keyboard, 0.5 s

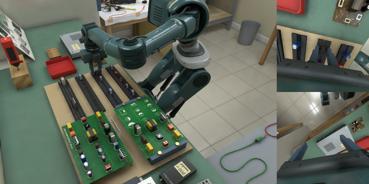R -219 437 1245, 0 100 0, 15 0 -99, 110. L -201 618 860, -1 100 0, 87 1 49, 27. Base. Camera 656, 0 66 75, 100 0 0

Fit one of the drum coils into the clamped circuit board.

L> f1 x27
